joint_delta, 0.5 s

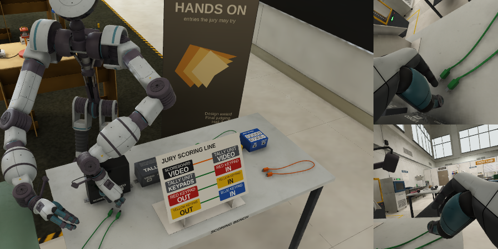R joints 62 7 -57 47 -38 30 121, 862 209 104, 1 86 -51, 76 33 56, 31, tips 21 32 153, 30 83 155, 6 84 154. L joints 97 41 -113 86 68 -90 114, 697 328 50, -29 -2 -96, -36 -92 13, 12, tips 21 -35 154, 23 -81 155, 9 -55 93. Torso joints 556. Base. Camera 1728 682 1268, -81 -3 -58, -9 99 6

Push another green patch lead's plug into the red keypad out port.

R498498501497501502498501t500500500i500501500m500501500 L480434487417507459574499t500498500i500502500m500500500 T501 B500500500
